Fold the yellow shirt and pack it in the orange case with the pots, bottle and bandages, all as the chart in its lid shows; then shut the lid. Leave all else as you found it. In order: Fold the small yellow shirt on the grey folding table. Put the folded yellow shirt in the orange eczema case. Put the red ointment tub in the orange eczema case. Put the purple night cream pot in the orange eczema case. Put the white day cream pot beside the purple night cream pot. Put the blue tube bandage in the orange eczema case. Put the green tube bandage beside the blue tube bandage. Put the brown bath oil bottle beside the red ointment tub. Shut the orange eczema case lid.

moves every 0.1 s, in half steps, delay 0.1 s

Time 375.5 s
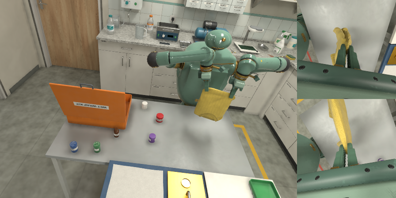C538 R604652477528596491471500404007e523622502 L638650467499600500471500404007e704606496

R494496492500476500500 L499496520500476500500
R494496492500476500500 L499496520500476500500
R496498494498482500500 L499498516500482500500
R496498496498488500500 L500500512500488500500
L500498506
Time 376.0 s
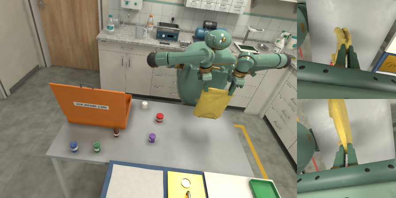C538 R603651475530595497492499400007e523622502 L638650472500600500492500400007e705601499

R500498500500498502500 L500498502
hold
hold
hold
L500498502500498500500
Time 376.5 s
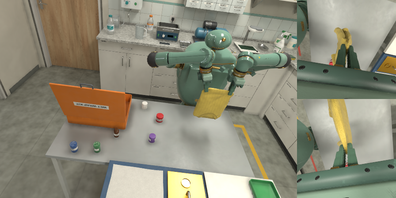C538 R603651475529596498494499400007e523622502 L638650473500600500494500400007e705601499

hold
hold
hold
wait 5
B500499500
B499496500
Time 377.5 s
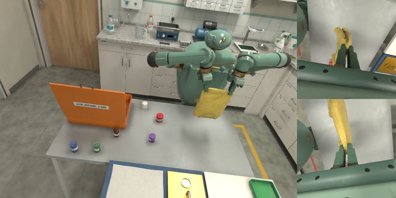C538 R603651475529596497494499400007e523622502 L638650473500600500495500400007e705601499

B499491500
B498486500
B497482500
B497478499
L500500502 B496474499
